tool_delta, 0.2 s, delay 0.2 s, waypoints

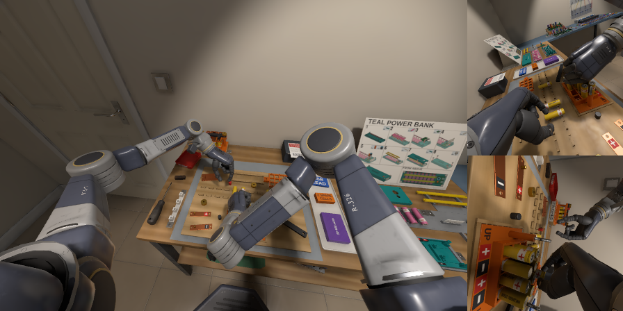R 64 530 286, 69 62 38, -49 1 87, 5, tips 14 32 124, 16 59 125, 7 45 63, -10 43 56, -22 42 51. L -36 520 402, 5 94 -34, -100 7 5, 10, tips 15 -29 124, 15 -65 126, 6 -43 74, -10 -40 66, -22 -39 59. Base. Camera 1459, 0 69 72, 100 0 0

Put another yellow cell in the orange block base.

R509497498493509497495t503514496i502488496m500500501r500499501l501499501 L485459513498512509499t500499500i500501500m500500500r500499499l501500499 B500500500
